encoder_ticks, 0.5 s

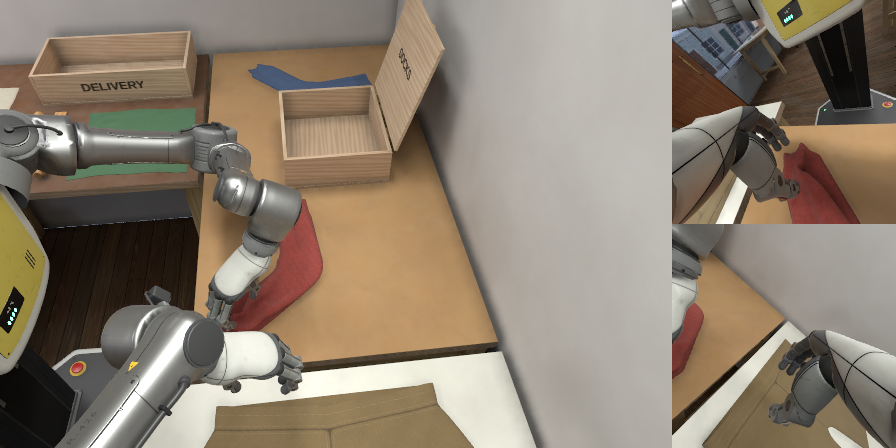R joints 101 80 -85 121 -101 63 -120, 541 -200 975, 0 0 -100, 99 17 0, 54, tips 13 16 134, 25 85 136, 7 86 135, -11 86 131. L joints 61 32 -43 111 106 -95 -51, 488 3 861, 0 0 -100, 75 66 0, 53, tips 13 -16 134, 25 -85 136, 7 -86 135, -11 -86 131. Torso joints 588. Base. Camera 621 -522 1697, 7 65 -76, 100 -9 1
3193,2953,1080,3425,895,2764,679,54,13,16,134,25,85,136,7,86,135,-11,86,131,2746,2409,1562,3307,3259,967,1470,53,13,-16,134,25,-85,136,7,-86,135,-11,-86,131,588,0,0,2048

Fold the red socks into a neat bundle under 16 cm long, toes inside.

3193,2953,1080,3425,895,2763,679,53,13,15,134,25,85,136,7,86,135,-11,86,131,2712,2404,1537,3304,3224,979,1439,53,13,-16,134,25,-86,136,7,-86,135,-11,-87,131,588,0,0,2048
